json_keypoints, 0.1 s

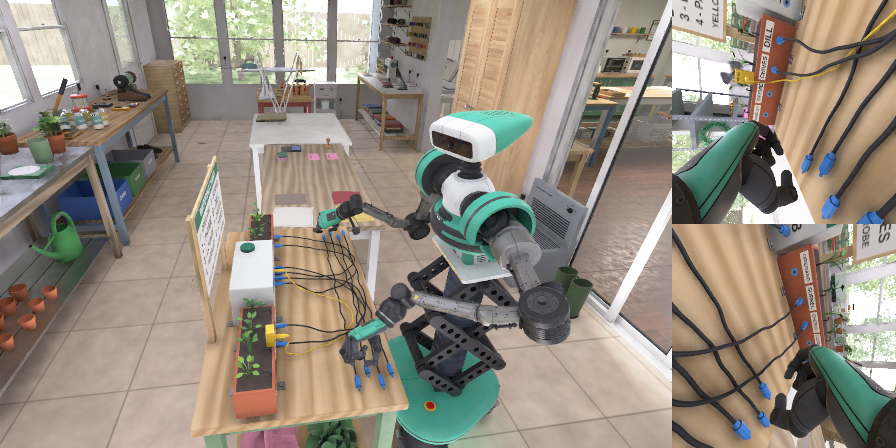R 469 -328 50, 3 -59 -81, 99 10 -4, 12, tips 18 28 107, 18 67 107, 6 44 74, -10 40 66, -22 39 60. L 462 384 53, 14 59 -80, -98 18 -3, 12, tips 17 -27 107, 17 -67 108, 6 -43 74, -10 -40 66, -21 -39 59. Base. Camera 640 1030 864, -14 -86 -49, -99 14 3
{"right": {"points": [465.0, -257.7, 147.3, 452.8, -329.6, 50.7, 484.6, -326.2, 49.5], "thumb": [17.9, 28.0, 106.9], "index": [17.7, 66.5, 107.4], "middle": [6.4, 43.5, 73.9], "ring": [-9.9, 40.4, 66.3], "little": [-21.5, 38.9, 59.8]}, "left": {"points": [445.5, 313.9, 148.4, 445.8, 387.2, 52.0, 477.7, 381.2, 53.1], "thumb": [16.8, -27.4, 106.7], "index": [17.3, -66.5, 107.8], "middle": [6.1, -43.2, 74.0], "ring": [-9.7, -40.5, 65.6], "little": [-21.1, -39.4, 59.1]}, "base": [0.0, 0.0, 0.000]}

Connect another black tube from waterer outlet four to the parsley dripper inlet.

{"right": {"points": [466.0, -259.5, 142.6, 451.2, -331.8, 46.6, 483.0, -329.1, 45.0], "thumb": [17.8, 28.1, 106.9], "middle": [6.4, 43.7, 73.8], "ring": [-9.9, 40.5, 66.4], "little": [-21.7, 38.9, 59.5]}, "left": {"points": [445.7, 314.4, 140.8, 443.0, 388.3, 45.0, 475.0, 383.1, 45.5], "thumb": [17.0, -26.9, 106.1], "index": [17.0, -66.1, 107.5], "middle": [6.1, -43.3, 74.1], "ring": [-9.7, -40.5, 65.7], "little": [-20.9, -39.5, 59.2]}, "base": [-0.1, 0.0, 0.000]}
